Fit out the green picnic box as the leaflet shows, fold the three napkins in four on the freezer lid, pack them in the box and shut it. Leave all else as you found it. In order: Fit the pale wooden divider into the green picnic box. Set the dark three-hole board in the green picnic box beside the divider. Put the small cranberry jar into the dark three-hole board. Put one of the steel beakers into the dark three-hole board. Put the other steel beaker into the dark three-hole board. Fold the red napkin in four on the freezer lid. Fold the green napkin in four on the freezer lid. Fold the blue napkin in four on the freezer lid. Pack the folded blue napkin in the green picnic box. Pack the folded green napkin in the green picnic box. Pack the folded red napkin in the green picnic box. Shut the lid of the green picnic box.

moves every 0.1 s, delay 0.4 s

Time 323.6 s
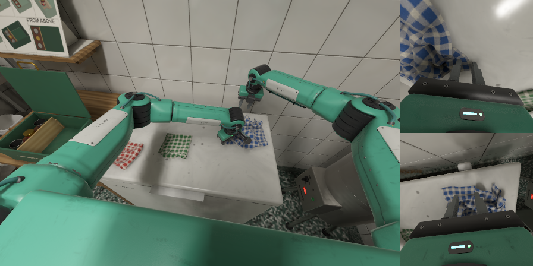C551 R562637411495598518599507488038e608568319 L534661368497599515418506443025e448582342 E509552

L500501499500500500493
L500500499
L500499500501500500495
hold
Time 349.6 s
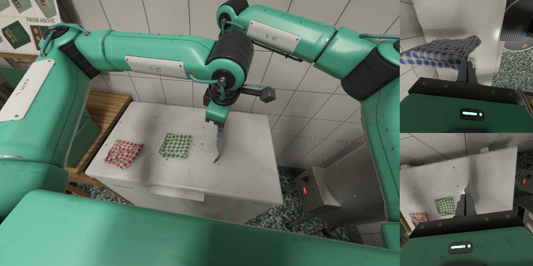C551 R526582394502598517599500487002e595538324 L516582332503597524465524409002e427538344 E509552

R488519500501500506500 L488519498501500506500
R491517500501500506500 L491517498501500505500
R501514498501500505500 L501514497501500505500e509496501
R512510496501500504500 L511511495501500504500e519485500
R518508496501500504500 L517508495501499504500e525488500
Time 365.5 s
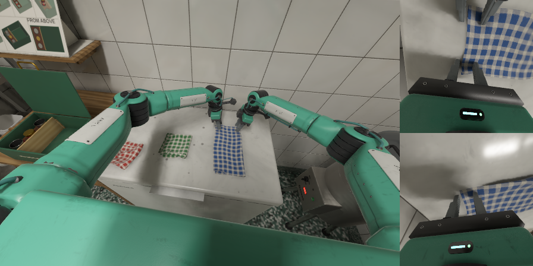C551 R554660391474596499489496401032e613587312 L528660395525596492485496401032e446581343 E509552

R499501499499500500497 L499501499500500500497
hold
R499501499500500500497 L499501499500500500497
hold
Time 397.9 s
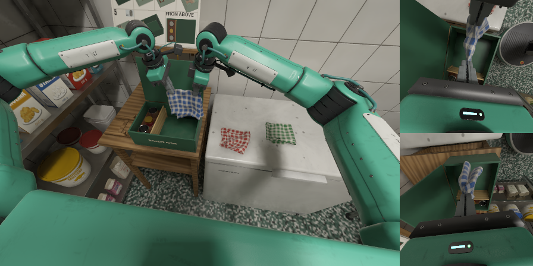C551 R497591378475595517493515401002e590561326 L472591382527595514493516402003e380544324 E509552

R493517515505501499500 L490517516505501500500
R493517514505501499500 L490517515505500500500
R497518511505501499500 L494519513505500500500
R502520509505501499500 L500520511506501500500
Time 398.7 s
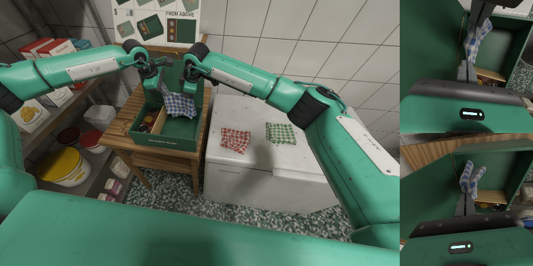C551 R487605391477593529492528404002e579566328 L462605396529593525492528404002e377551322 E509552

R503511504 L500512505e504503503
R503503500
hold
hold
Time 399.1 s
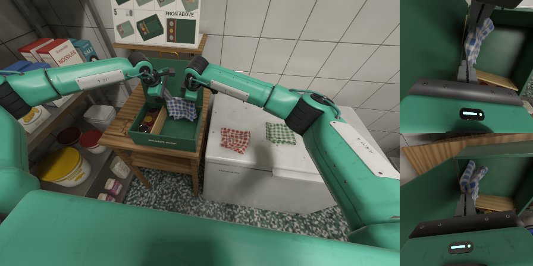C551 R487616396478590537491536407002e579571327 L463616401529590532490536407002e377556322 E509552

L500499499
hold
hold
hold
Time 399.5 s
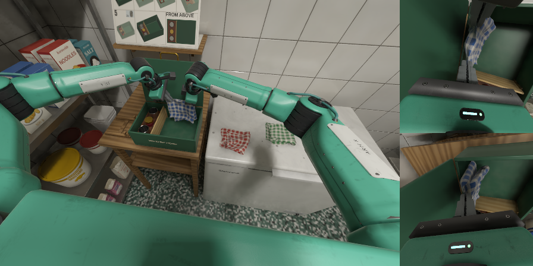C551 R488619397478590538490537408002e579573327 L463618402530590533490537408002e378557323 E509552

hold
R501497487495500500500 L498498487495500501500
R498496476488500501500 L495497475488500502500
R497496471486500502500 L494496471486499502500
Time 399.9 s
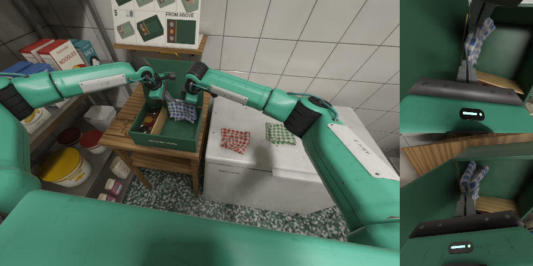C551 R488619397478590538490537408002e579573327 L463619402530590533490537408002e378557323 E509552

R497497470486500502500 L494495471486499503500
R498496470485500501500 L494496471486500503500
R498497471485500501500 L495497472485500502500
R498499472486500501500 L494499472486500502500
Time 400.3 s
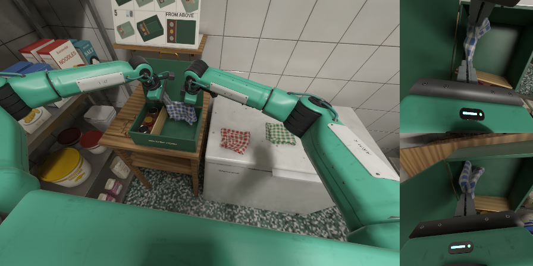C551 R487618392477593530490529405002e579573327 L462618396529592525490529405002e377556322 E509552

R498501473486500501500 L494501473487500503500
R499503473486500501500 L495503473487500503500
R499503473487500501500 L495503473486500503500
R499502473487500501500 L495502474487500503500e502499502
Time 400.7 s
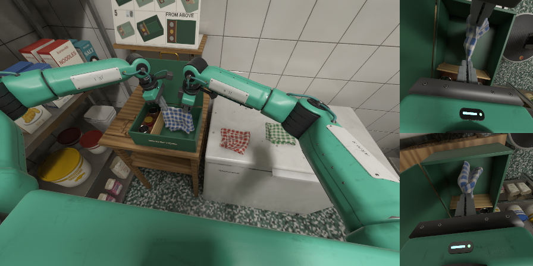C551 R484617378475596508490505401002e578575327 L460617383527596502490505401002e376555321 E509552

R499503475488500501500 L495503476488500502500
R501505487492500501500 L497505488492500502500
R503508500496500500500 L499508501
R505510507 L501510507499500501500
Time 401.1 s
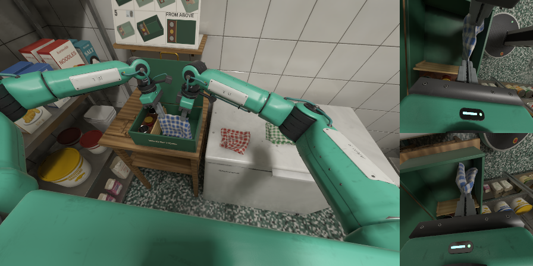C551 R483619367473596489490485402002e577578326 L458619371525595483490485402002e375556321 E509552

R505510508499500500500 L501510508499500501500
R505509507499500500500 L500509508499500501500
R504509507 L501509507
R504509507 L501509508501500501500
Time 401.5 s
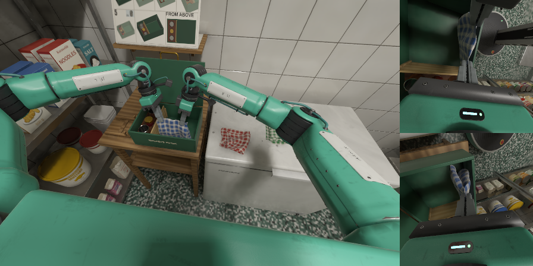C551 R482622364472594479490475404002e576581325 L457622368524594474490476404002e376556321 E509552

R505509508502500499500 L501509509502500501500
R505510509 L501509509502500500500
R505510509502500499500 L501509509503500500500
R505509509503500499500 L501509510
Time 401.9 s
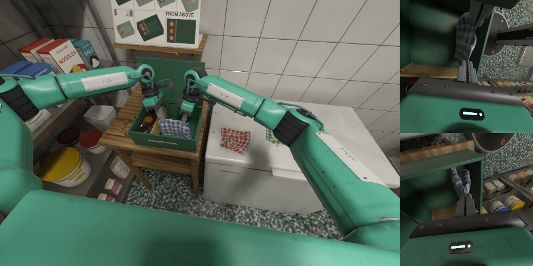C551 R483626367471593478490474404002e574582325 L458626372524593473490474404002e379559324 E509552

R505508508 L501509509503500501500
R504505505 L501505505
R503501501501500499500
hold
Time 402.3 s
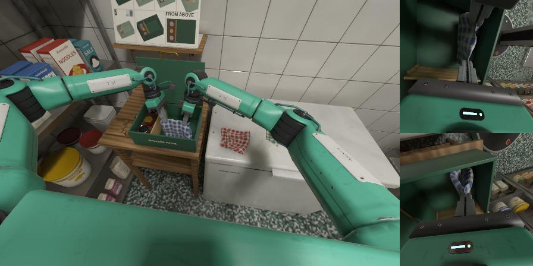C551 R483631372472594481490478403002e572583325 L459631377524594476490478403002e381561325 E509552

hold
hold
hold
R504503502501500500500 L500502503501500500500
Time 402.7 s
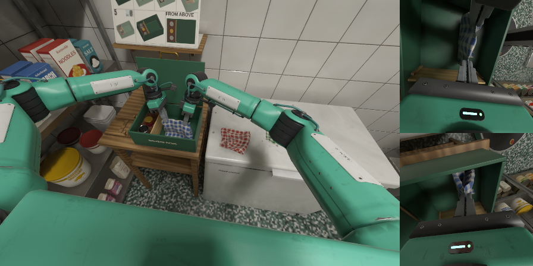C551 R484633374472595483490479403002e571583325 L459633379524594478490479403002e382562326 E509552

R504506505502500500500 L500505506502500500500
R504507507503500499500 L501507507503500500500
R504506507503500499500 L501507507503500501500
R504506507503500499500 L501506507503500501500
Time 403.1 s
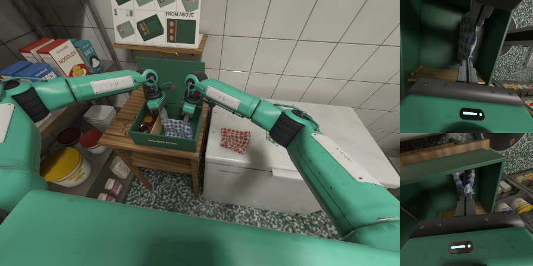C551 R484633374472595483490480403002e572583325 L459633379524594478490480403002e382562326 E509552

R504506507503500499500 L501506507504500500500
R504506506503500500500 L501506507504500500500
R504507506503500500500 L501506507503500500500
R505508507504500499500 L501508507504500500500
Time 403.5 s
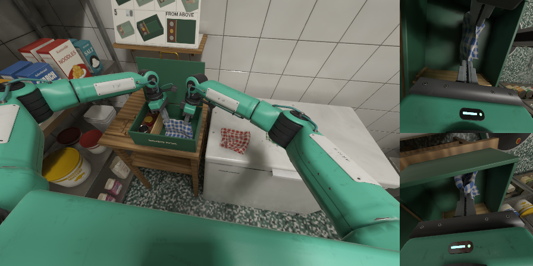C551 R484636378473595487490484402002e571584324 L459636382525595481490483402002e384563327 E509552

R504509507505500499500 L501509508505500500500
R504509507505500499500 L501509507506500500500e504501503
R504509507505500499500 L502509507506500500500
R504509507506500499500 L502509508506500500500
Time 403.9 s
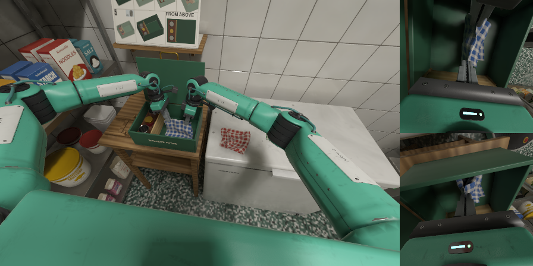C551 R485639381473596491490488401002e570585324 L460639385525596485490487401002e385565327 E509552

R504510507506500499500 L501510507506500500500
R504510507506500499500 L501510506506500500500
R504510506507500499500 L502510506507500499500
R504510505507500499500 L502510506507500499500
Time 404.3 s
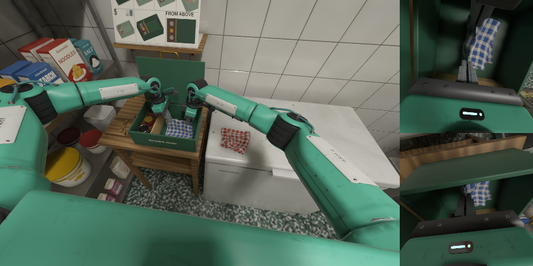C551 R485643384474596498490495401002e570586324 L460643389526596493489495401002e385565328 E509552

R503509505506500499500 L501510505507500500500
R503505503504500499500 L500506503
R502501500502500500500 L500501501502500500500
hold
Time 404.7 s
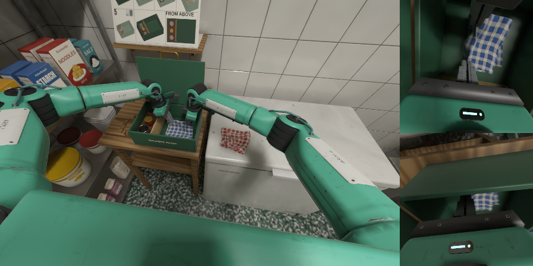C551 R486649388475596508490506401002e571587323 L461649393527596502489505401002e385567327 E509552

hold
hold
R503499499500500500520 L500499499500499501519
hold
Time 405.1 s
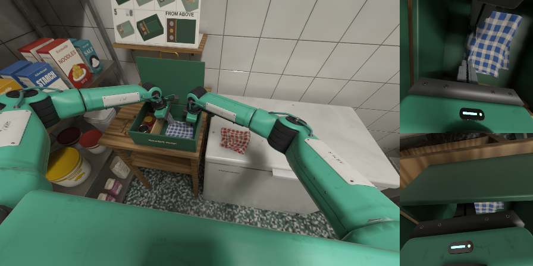C551 R486651389475596513490510401002e571589323 L461651394527596507489510401002e385569327 E509552

hold
hold
hold
hold
hold
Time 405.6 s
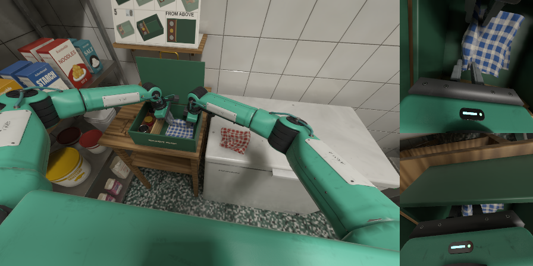C551 R486651389475596512490510401022e571589323 L461651394527596507490510401021e385569327 E509552

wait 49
R502499499 L502498498
hold
R502499498
hold
hold
R501496502503500499500 L501496501503500499500
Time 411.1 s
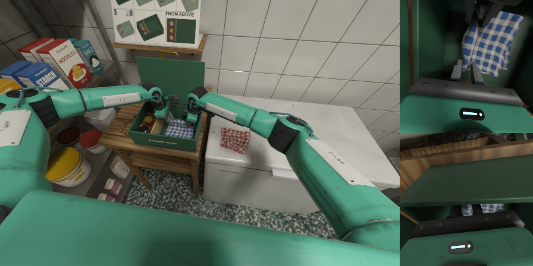C551 R487651389475596512490510401022e572589323 L461651394527596507490510401021e385569327 E509552

R501493504505500499500 L501493504505500499500
R501492505506500500500 L501492505506500499500
R501492505506500500500 L501492505506500499500
R502490504505500499500 L501491504505500500500
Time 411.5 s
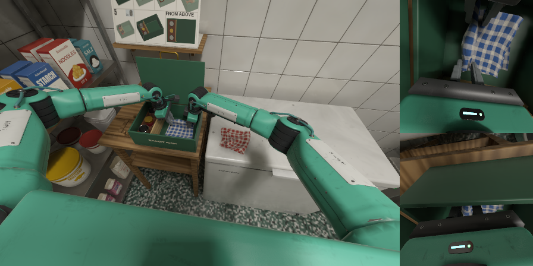C551 R487651389475596512490510401022e572589323 L461651394527596507490510401021e385569327 E509552

R501488503505500499500 L502488504505500500500
R501488503505500500500 L502487503504500500500
R502486502504500500500 L501486501504500500500
R503479496501500500500 L501480496501500500500
